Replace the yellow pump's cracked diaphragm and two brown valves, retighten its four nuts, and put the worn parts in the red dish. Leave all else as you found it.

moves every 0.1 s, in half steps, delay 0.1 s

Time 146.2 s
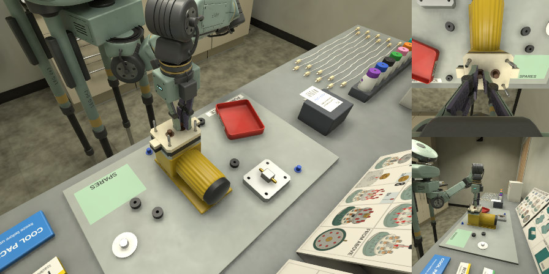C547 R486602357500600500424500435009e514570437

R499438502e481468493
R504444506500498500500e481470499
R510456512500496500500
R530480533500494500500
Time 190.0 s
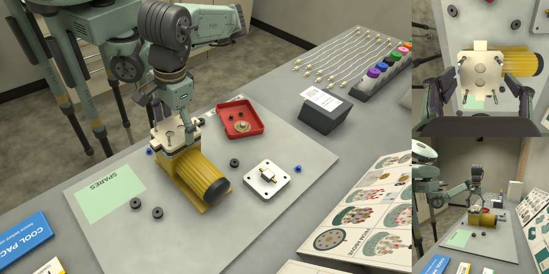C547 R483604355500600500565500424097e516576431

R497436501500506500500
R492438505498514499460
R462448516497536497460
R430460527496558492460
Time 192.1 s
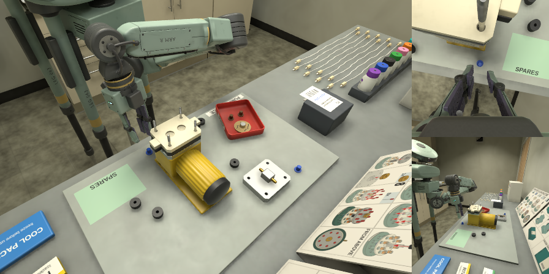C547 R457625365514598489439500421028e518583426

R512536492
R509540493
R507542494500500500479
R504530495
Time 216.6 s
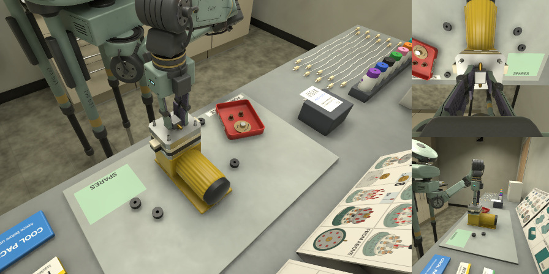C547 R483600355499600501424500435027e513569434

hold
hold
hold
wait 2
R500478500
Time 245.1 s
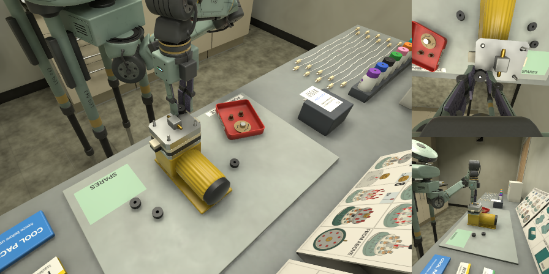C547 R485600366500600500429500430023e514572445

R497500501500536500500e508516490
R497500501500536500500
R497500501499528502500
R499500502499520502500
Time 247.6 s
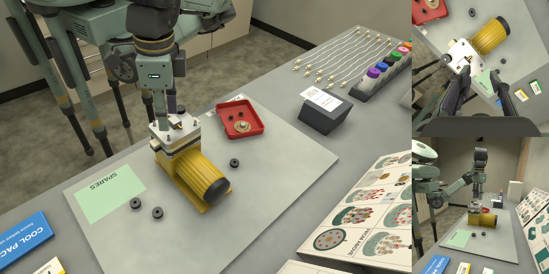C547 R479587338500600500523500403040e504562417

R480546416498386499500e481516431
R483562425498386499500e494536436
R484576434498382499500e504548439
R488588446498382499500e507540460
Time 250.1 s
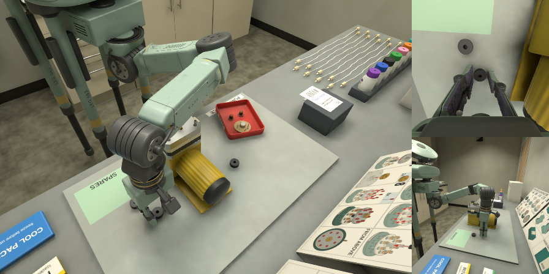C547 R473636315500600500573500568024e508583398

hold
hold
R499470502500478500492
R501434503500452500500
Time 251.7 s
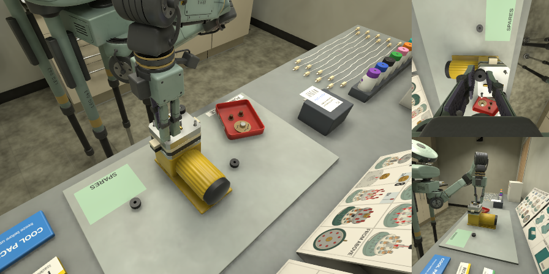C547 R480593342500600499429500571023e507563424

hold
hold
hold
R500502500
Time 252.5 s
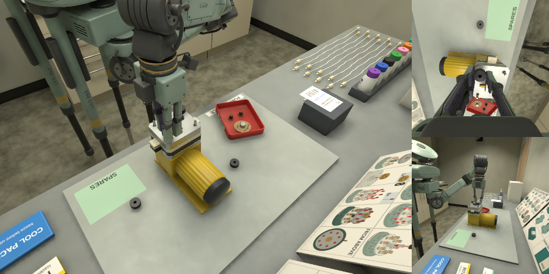C547 R480596343500600500428500570023e507563424

R500510500
R500508500
R500508500
R500510500
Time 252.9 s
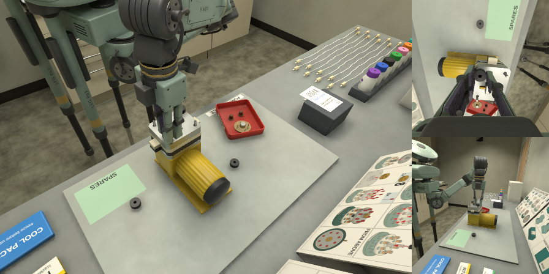C547 R480597343500600500428500570023e508564424

R500510500
R500508500
hold
R500502500
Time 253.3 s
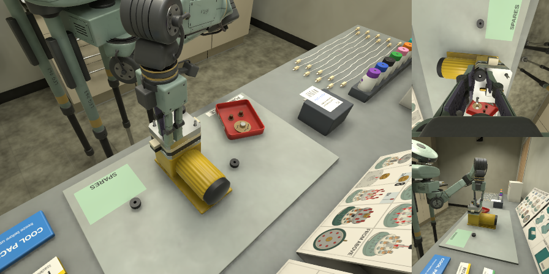C547 R480599343500600500428500570023e508564425

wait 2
R500502500500548500500
R500502500500598500500
R500502500500626500500e527556467
R500502500500628500500
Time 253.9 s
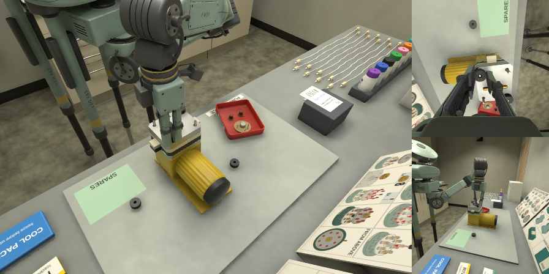C547 R480599343500600500463500593023e511571421

R500502500500630500500e517544477
R500502500499626502500e509524488
R500502500499628502500e503506499
R500502500500626500500e500498504
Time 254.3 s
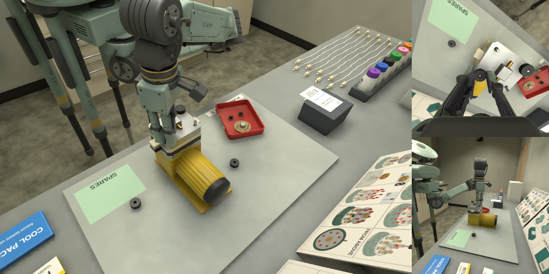C547 R480599343500600500550500586023e513576417

R500502500500628500500e503506499
R500502500499628502500e502504501
R500502500500626500500e501500503
R502502501500628500500e502502501
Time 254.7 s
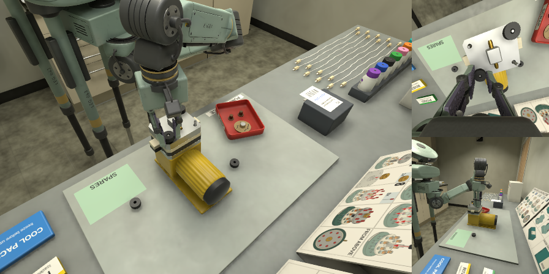C547 R480599343500600500599500515023e513576418

R502502501502628501500e499500502
R502504501502608501510
R501502503500528500507
R501502503500438500500
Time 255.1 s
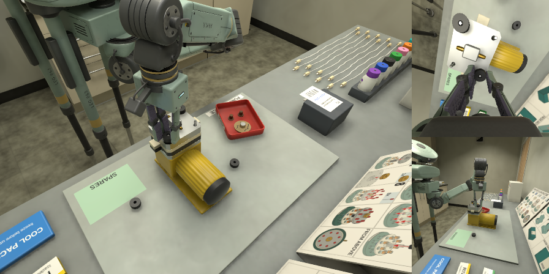C547 R480599343500600500580500440025e513577417

R499500502500386500500
R500498500500374500500
R500500500500374500500e487466518
R500500500500374500500e495488507
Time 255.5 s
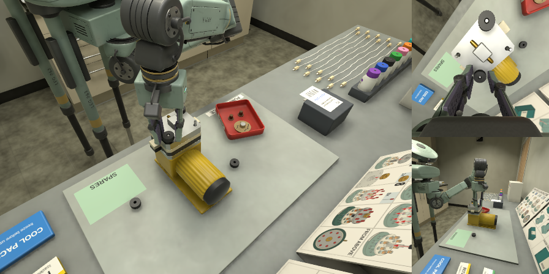C547 R481599343500600500599500513030e510568423

R498500499500374500500e497494503
R500500500500372500500e497496503
R500498500500374500500e500502500
R500500500500372500500e506510496
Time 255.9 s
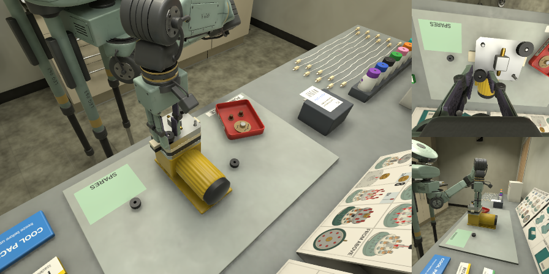C547 R480599343500600500552500585030e510567423

R500500500500374500500e503502499
R498500499500374500500e500498500
R497500501500374500500
R500500500500390500488e484470515
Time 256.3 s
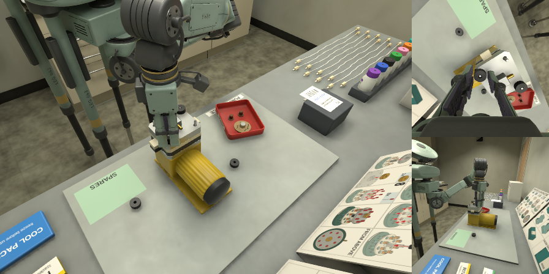C547 R480599343500600500466500594030e509566424

R502500501500472500500
R502500501500564500500
R500502500502616501500
R499502502502628501500e525558467
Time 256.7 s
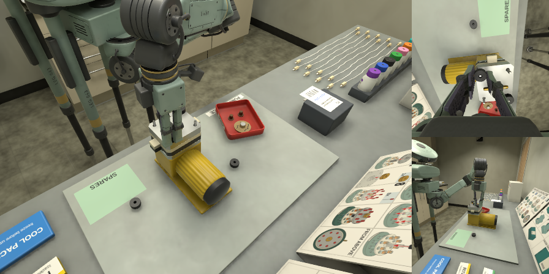C547 R481599343500600500463500593024e510569422

R499502502500630500491
R499502502500630500500e511534481
R501502503502630501500e505512493
R501502503502630501500e503506499
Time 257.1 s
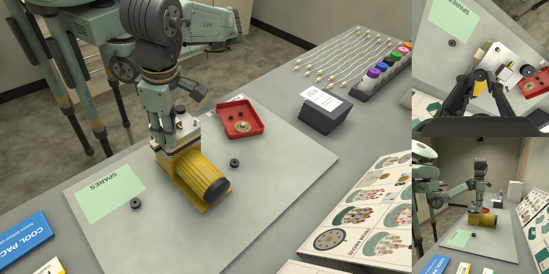C547 R480599343500600499550500587023e513576418

R501502503502630501500e501502498
R501502503502630501500e501504498
R501502503502630501500e501502498
R501502503502628501500e499496502
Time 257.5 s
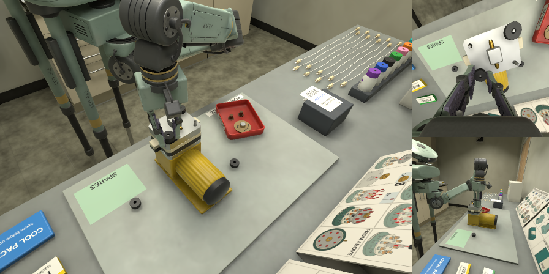C547 R480599342500600499599500515023e513577417

R502500501500628500500e501504498
R502500501500614500510e499498502
R504500501502532501507
R504500501502440501500
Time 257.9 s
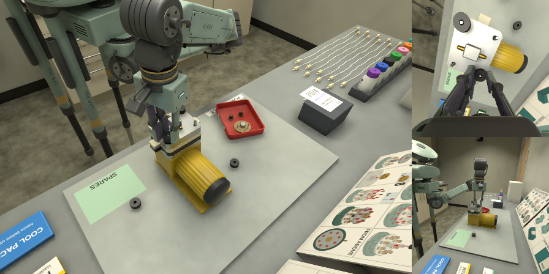C547 R480599342500600500580500440023e513575418

R504500501500386500500
R503500503501372498500e481458527
R503500503503370499500e487472517
R500500500502374501500e496492505
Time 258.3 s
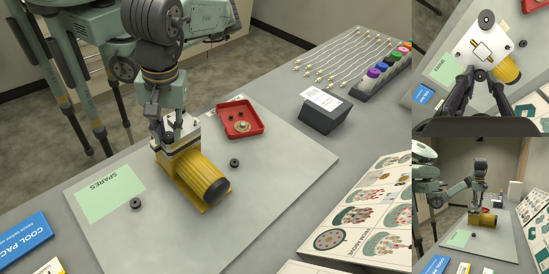C547 R481599343500600500599500513030e510568423

R498500499500372500500e503504499
R500502500500372500500e503508497
R500500500500372500500e499498502
R500500500500372500500e499496502
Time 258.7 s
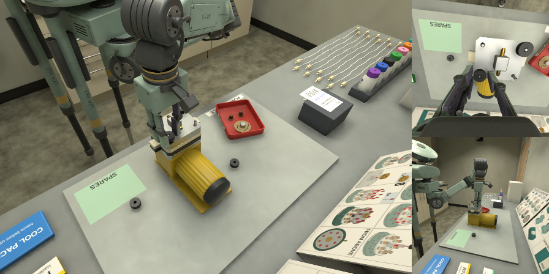C547 R481599343500600500552500585030e510568423

R497500501501374498500e500500500
R497500501500372500500e498498499
R498500499500374500500e497494503
R500498500500388500488
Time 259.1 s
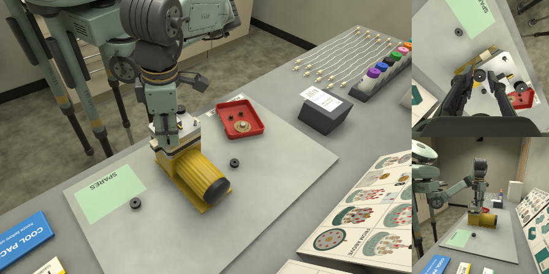C547 R480599343500600500466500594030e510567423

R502500501500474500500e501502498
R502500501500562500500
R501502498500614500500
R500502500500626500500e522554465
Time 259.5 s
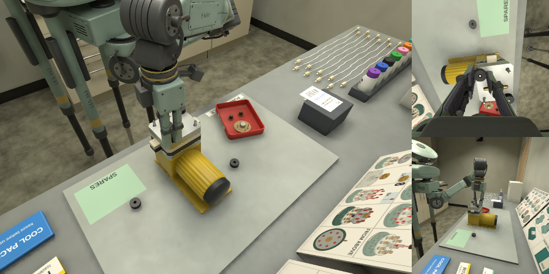C547 R481599343500600500463500593024e511571421

R500502500500632500500e517544472
R499502502502632501492e508526484
R499502502500630500500e501504498
R499502502502628501500e499496504
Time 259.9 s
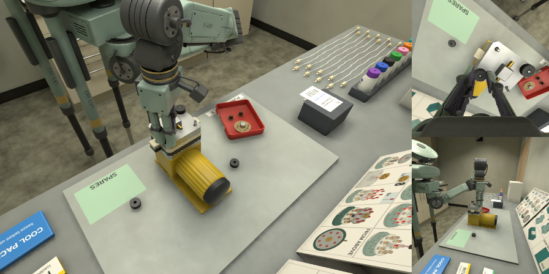C547 R481599343500600500550500587023e513576418

R499502502502628501500e501502498
R501502503500628500500e503504499
R501502503500630500500e502502501
R501502503500630500500e500500500
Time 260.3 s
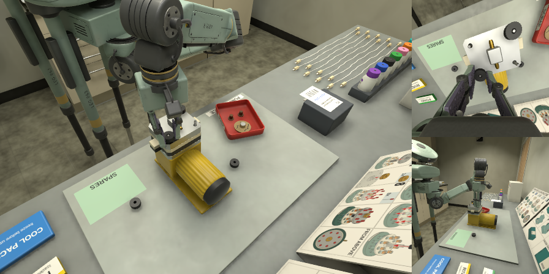C547 R480599342500600499599500515023e513576418

R501502503502628501500e499496502
R502502501502618501500
R502502501500576500500
R504502501500532500500
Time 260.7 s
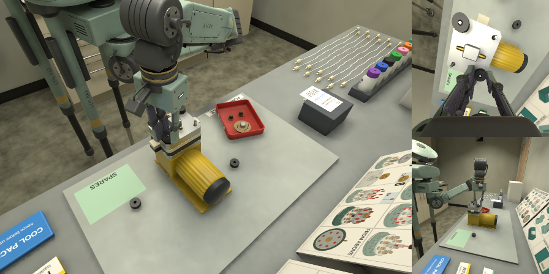C547 R480599342500600500577500436023e514578416

hold
hold
R500500500500500500500
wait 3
R504500501500450500510
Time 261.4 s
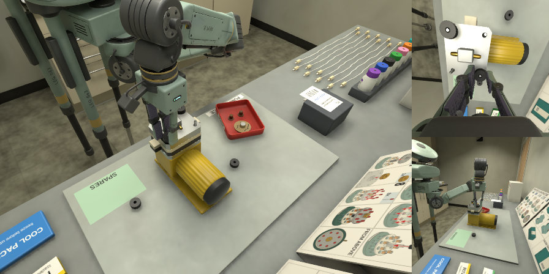C547 R480599342500600500572500431023e514578416

R504502501503400499507
R503502503503376499500
R500500500500374500500
R500498500498372499500e487468523
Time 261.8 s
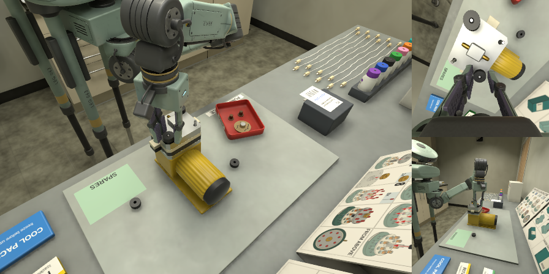C547 R481600343500600501600500490030e511569422

R499498502500374500500e494486511
R499500502500372500500e498494506
R500500500500372500500e499500502
R500500500500374500500e504508495
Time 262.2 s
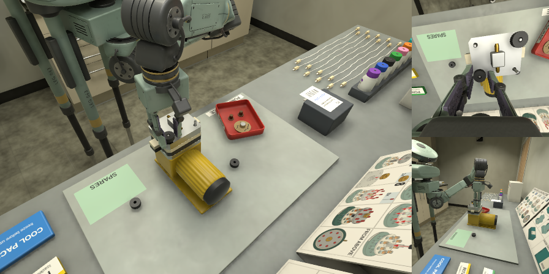C547 R481599343500600500570500572030e510567423

R500500500500374500500e503506497
R500500500500372500500e500498500
R497500501500374500500e498498499
R498500499500374500500e492486505
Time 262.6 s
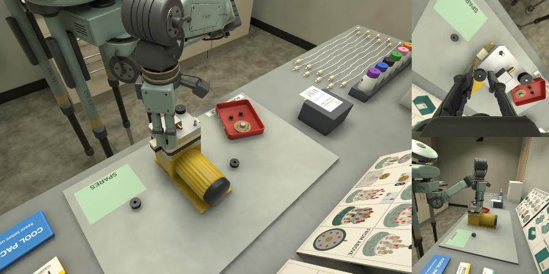C547 R481599343500600500488500599030e510568423

R500500500502390501488
R500500500500470500500
R500500500500564500500
R500502500500618500500e526554469
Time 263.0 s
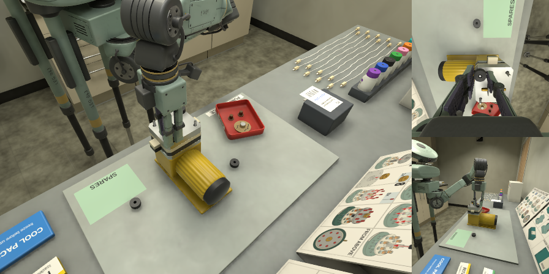C547 R481599343500600500445500583025e509567424

R500502500500630500500
R499502502500628500500
R499502502500628500490e511528483
R499502502502630501500e505514491
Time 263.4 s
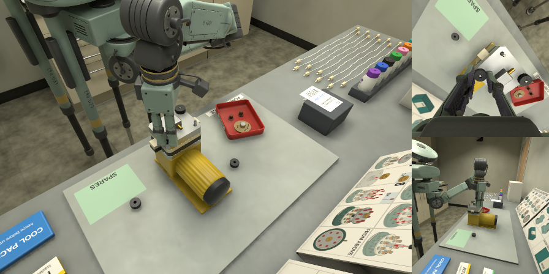C547 R481599343500600500530500596024e513576418

R501502503502628501500e503508497
R501502503502632501500e500502500
R501502503502628501500e499496504
R501502503502630501500e501504498
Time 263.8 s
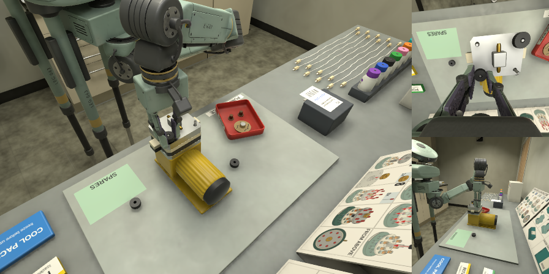C547 R480599342500600500593500537024e513576418

R501502503502628501500e501502498
R502502501500632500500e501502498
R504502501500614500510e499496502
R504502501500530500506
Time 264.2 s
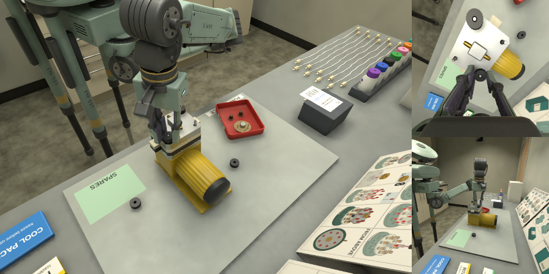C547 R480599342500600500587500451024e513576418

R502500501500438500500
R499498502500386500500
R499498502500374500500e483460522
R500500500500374500500e489478513
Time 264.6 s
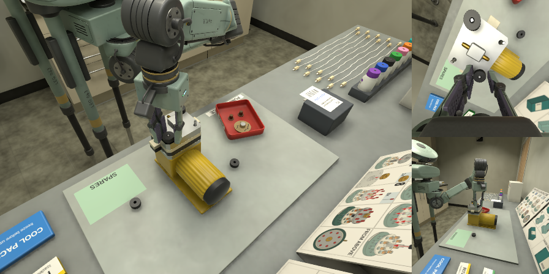C547 R481599343500600500600500490030e510569423

R500502500500372500500e497494503
R500500500500374500500e500502500
R499500502500374500500e500498500
R500500500500372500500e497496501
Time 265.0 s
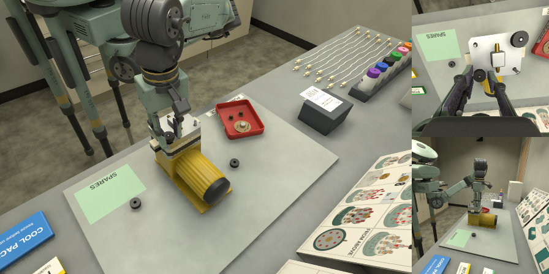C547 R481599343500600500570500571030e510568423

R500500500500372500500e500500500
R500500500500372500500e504508495
R498500499500374500500e497494501
R498500499500372500500e494490504
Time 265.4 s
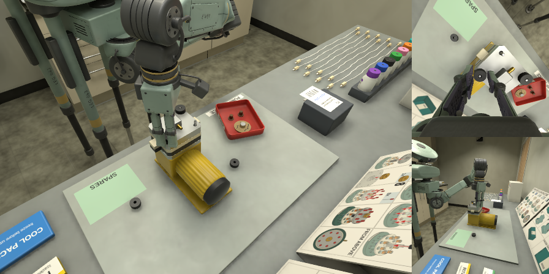C547 R481599343500600500488500599030e510568423

R499500502500390500488e493486506
R500500500500470500500
R500500500500562500500
R500500500499616502500e524554471
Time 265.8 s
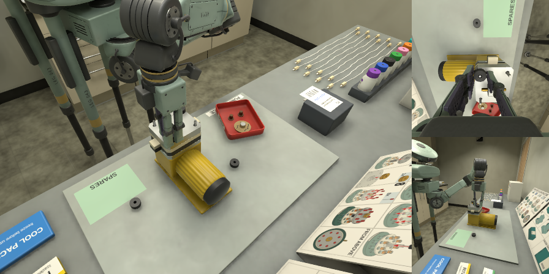C547 R480599343500600500446500584024e510568422

R500500500499628502500
R500500500500628500500e512534479
R500500500500628500492e507520488
R500500500500626500500e501506496
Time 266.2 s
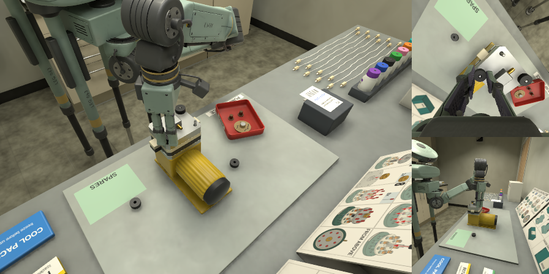C547 R481599343500600500530500595023e513576418

R500500500500628500500e500500500
R500500500500630500500e500500500
R500500500500630500500e499498502
R499500502502626501500e500500500
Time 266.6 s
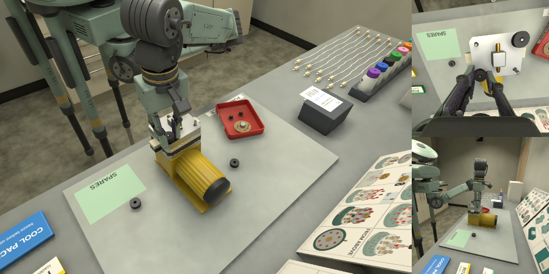C547 R481599343500600500594500535023e513576418

R501500503502624501500e501504498
R501500503500628500500e500500500
R501500503500610500510e499496504
R501500503500530500506
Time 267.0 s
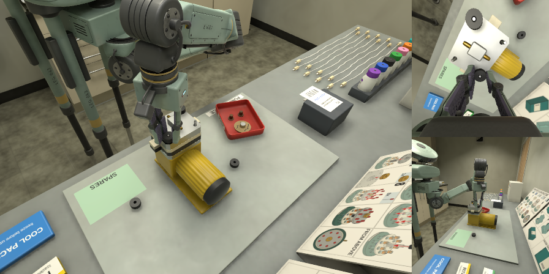C547 R480599342500600499587500451023e513576418

R502500501502436501500e486460525
R500500500500384500500
R500500500500376500500e486466520
R500500500500376500500e495490507
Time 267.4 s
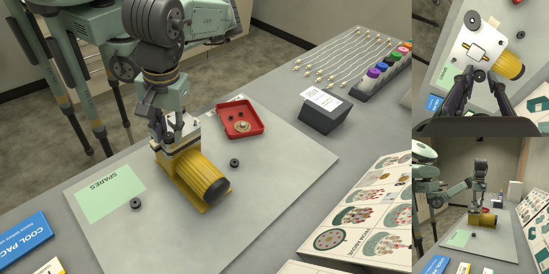C547 R481600343500600500600500491030e510568423

R500500500500372500500e497496503
R500500500500372500500e499498502
R499500502500372500500e500500500
R500500500500374500500e499498502
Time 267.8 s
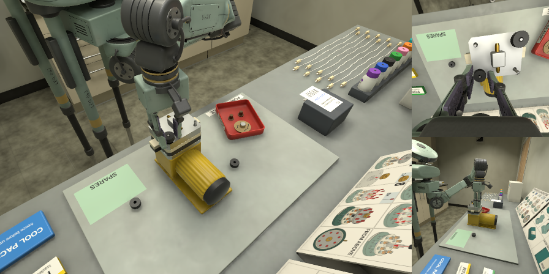C547 R481599343500600500570500571029e510568423

R500500500500372500500e499498502
R499500502500374500500e501502498
R499500502500372500500e500498500
R498500499502370501500e497494501
